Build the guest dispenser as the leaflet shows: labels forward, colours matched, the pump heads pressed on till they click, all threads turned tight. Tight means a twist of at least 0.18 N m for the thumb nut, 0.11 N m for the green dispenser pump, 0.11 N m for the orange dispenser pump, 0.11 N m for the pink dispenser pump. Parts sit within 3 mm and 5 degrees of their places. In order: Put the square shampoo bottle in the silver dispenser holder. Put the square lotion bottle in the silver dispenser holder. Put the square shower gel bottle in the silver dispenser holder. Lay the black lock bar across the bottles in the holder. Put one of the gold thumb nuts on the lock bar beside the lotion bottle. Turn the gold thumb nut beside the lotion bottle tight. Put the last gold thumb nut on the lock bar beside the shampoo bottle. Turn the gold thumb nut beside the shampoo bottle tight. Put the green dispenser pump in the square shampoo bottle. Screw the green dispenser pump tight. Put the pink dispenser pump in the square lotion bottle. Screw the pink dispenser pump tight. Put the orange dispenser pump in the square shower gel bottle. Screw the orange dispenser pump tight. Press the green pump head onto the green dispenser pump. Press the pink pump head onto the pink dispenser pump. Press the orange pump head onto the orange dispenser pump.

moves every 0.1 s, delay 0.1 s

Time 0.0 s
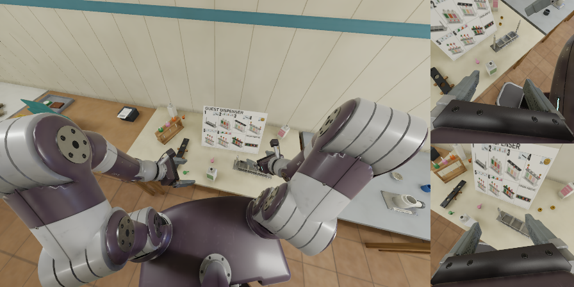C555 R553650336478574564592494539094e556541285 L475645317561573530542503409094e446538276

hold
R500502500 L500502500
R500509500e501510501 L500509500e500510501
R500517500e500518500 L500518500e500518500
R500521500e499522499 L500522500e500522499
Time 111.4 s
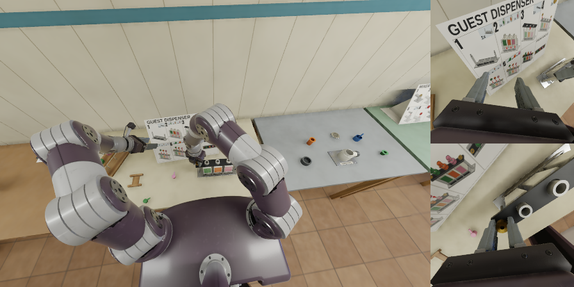C556 R479688346501600499592498461024e504571318 L416661366539574555582500442056e422566298

R501499499500555500500
R501499499500560500500
R501499499500561500500
R501499499500561500500
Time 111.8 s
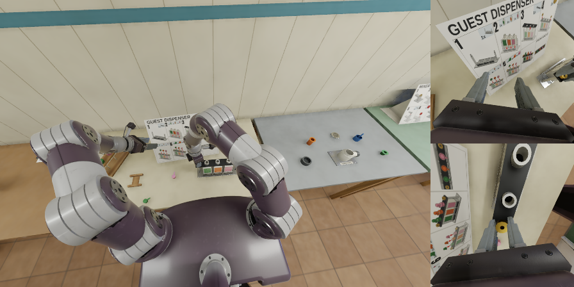C556 R479688346501600499527499404024e504571318 L416661366539574555582500442056e422566298

R501499499500561500500
R502499499500561500500
R502499499500561500500
R501499499500560500500
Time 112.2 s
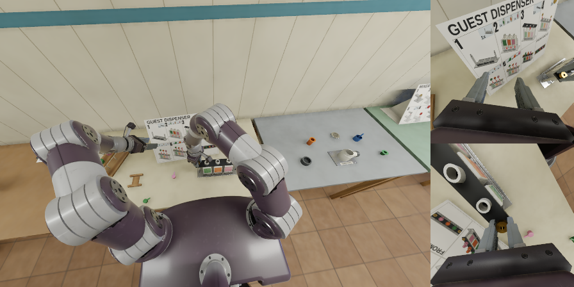C556 R479688346501600499441499419023e504571318 L416661366539574555582500443056e422566298

R501499499500561500500
R501499499500561500500
R501499499500561500500
R501499498500561499500
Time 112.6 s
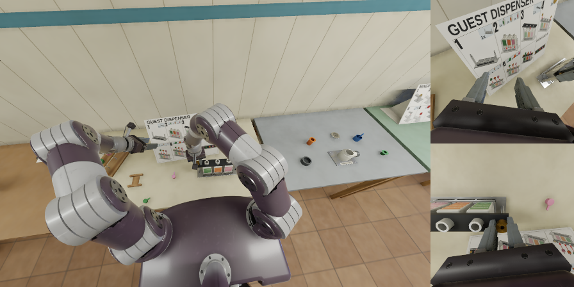C556 R479688346500600499400500495023e504571318 L416661366539574555582500442056e422566298

R501499498500560499500
R501499498500561500500
R501499499500561500500
R501499499500561500500
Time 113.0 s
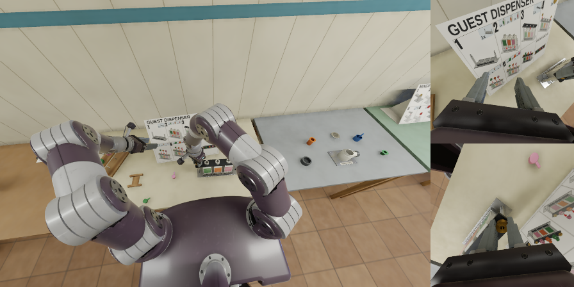C556 R479688346501600499434501575023e504571318 L416661366539574555582500442056e422566298

R501499499500560500500
R501499499500561500500
R501499499500561500500
R501499499500561500500
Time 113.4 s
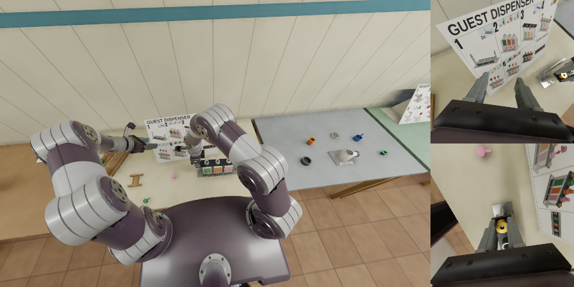C556 R479688346501600499518501598023e504571319 L416661366539574555582500443056e422566298

R501499499500547500500
R501499499500523500500
hold
R501499499500501500500
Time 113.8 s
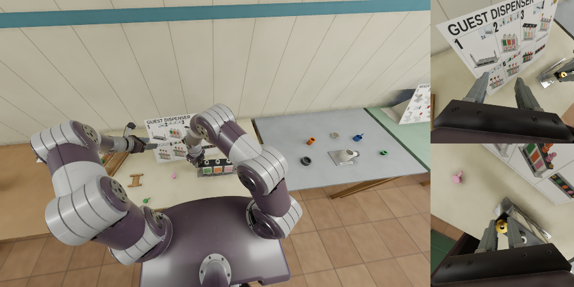C556 R479688346501600499557501582023e504571318 L416661366539574555582500442056e422566298

hold
hold
R501498499500500500513
hold
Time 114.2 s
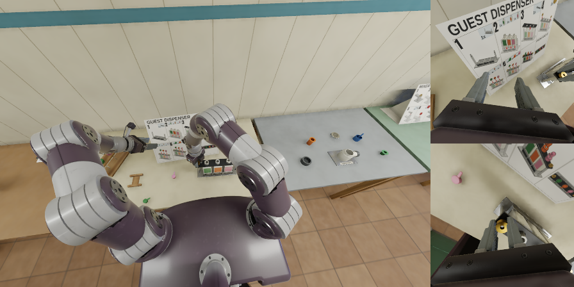C556 R479688346501600499557500582023e504571318 L416661366539574555582500443056e422566298

R501499499
hold
R501499499500486500500
R501499499500463500500
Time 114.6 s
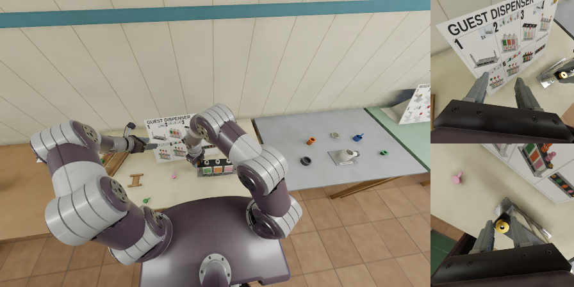C556 R479688346501600499551501586036e504571318 L416661366539574555582500443056e422566298

R501499499500446500500
R501499499500440500500
R501499499500439500500
R501499499500439500500
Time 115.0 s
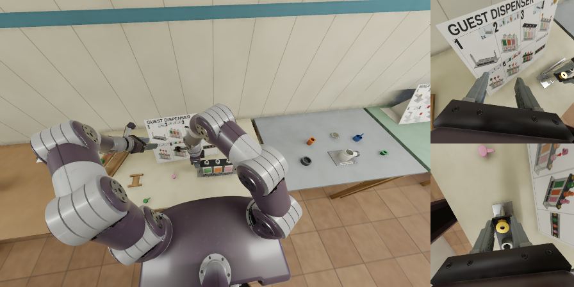C556 R479688346501600499470501595036e504571318 L416661366539574555582500442056e422566298

R501499500500439500500
R501499500499439500500
R502500499499439500500
R502500499500439500500
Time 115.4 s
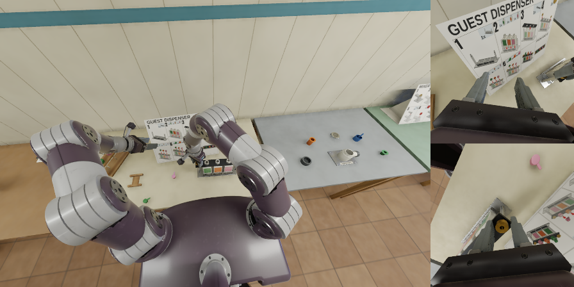C556 R479688346501600499407502536036e504571318 L416661366539574555582500443056e422566298

R501499499500440501500
R501499499500439500500
R501499499500439500500
R501499499500439500500
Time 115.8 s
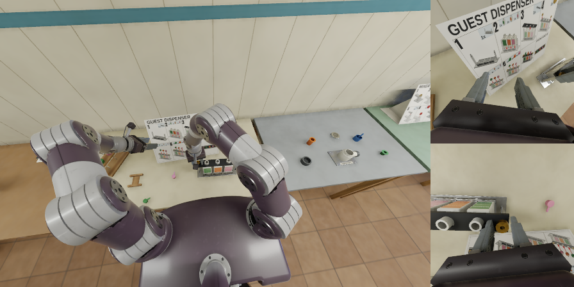C556 R479688346501600499414500449036e504571318 L416661366539574555582500443056e422566298

R501499499500440500500
R501499499500440500500
R501499499500439500500
R501499500500439500500
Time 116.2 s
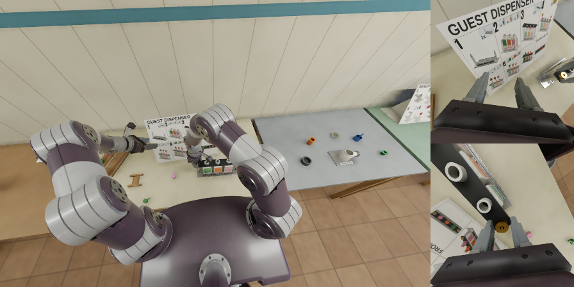C556 R479688346501600499486499401036e504571318 L416661366539574555582500442056e422566298

R501499499500439500500
R501499499500439500500
R501500499500440500500
R501500499500440500500
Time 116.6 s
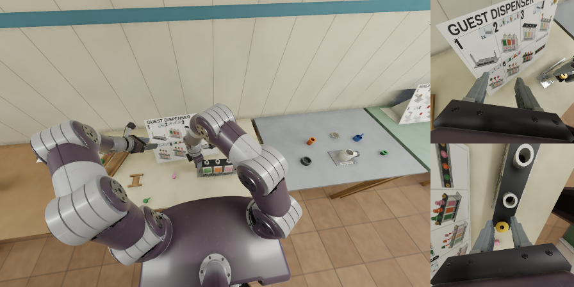C556 R479688346501600499569498427036e504571318 L416661366539574555582500443056e422566298

R501499499500453500464
R501499499500476500500
hold
hold
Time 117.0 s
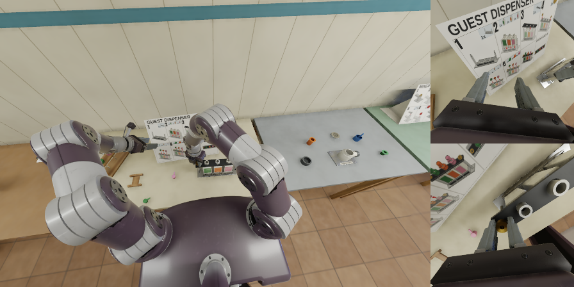C556 R479688346501600499593498463024e504572318 L416661366539574555582500442056e422566298

R501499500500514501500
R501499500500537500500
R501499499500554500500
R501499499501560500500
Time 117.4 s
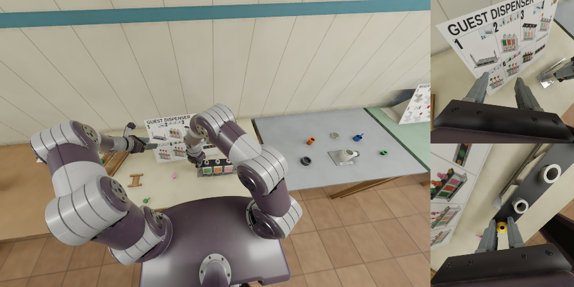C556 R479688346501600499566499425023e504571318 L416661366539574555582500442056e422566298

R501499499500561500500
R501499499500561500500
R501499499500561500500
R501499499500561500500
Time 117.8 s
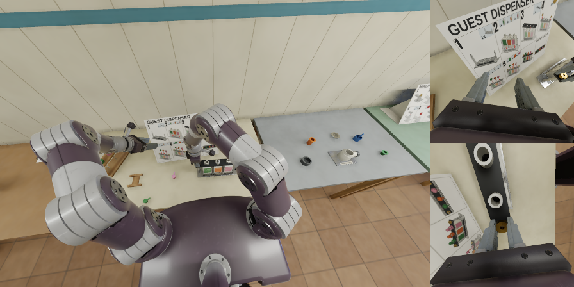C556 R479688346501600499483499402023e504571318 L416661366539574555582500443056e422566298

R501499499500561500500
R501499499500561500500
R501499499500561500500
R501499499500560500500
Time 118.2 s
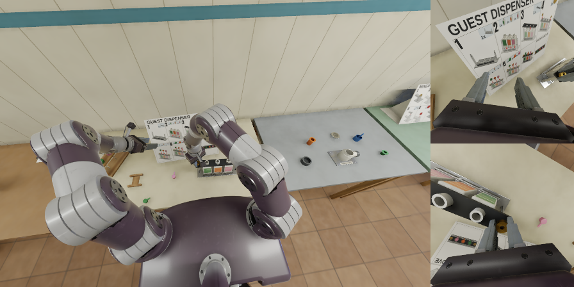C556 R479688346501600499412500453023e504571318 L416661366539574555582500442056e422566298

R501499499500560500500
R501499499500561500500
R501499499500561500500
R501499499500561500500
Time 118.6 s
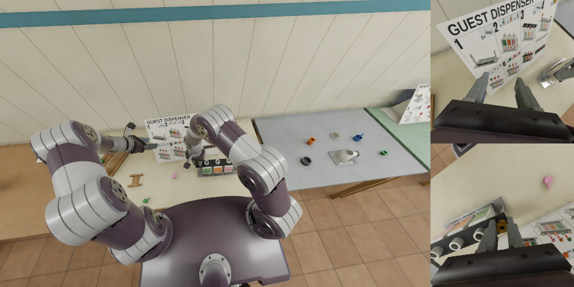C556 R479688346501600499408501539023e504572318 L416661366539574555582500442056e422566298

R501499499500561500500
R501499499500561500500
R501499499500561499500
R501499499500561499500
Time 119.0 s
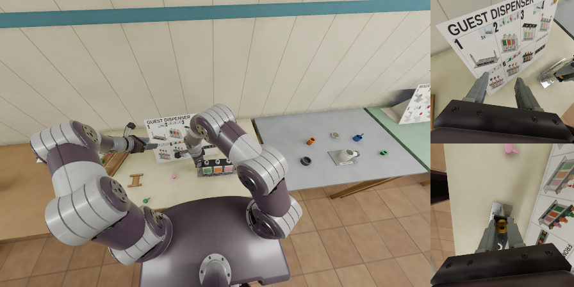C556 R479688346501600499473501596023e504572318 L416661366539574555582500443056e422566298

R501499499500561500500
R501499499500560500500
R501499499500547500500
R501499499500524500500
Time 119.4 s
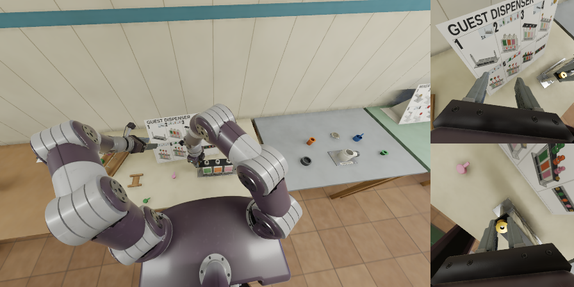C556 R479688346501600499552501585023e504572318 L416661366539574555582500442056e422566298

hold
hold
hold
R501499499500500500513
hold
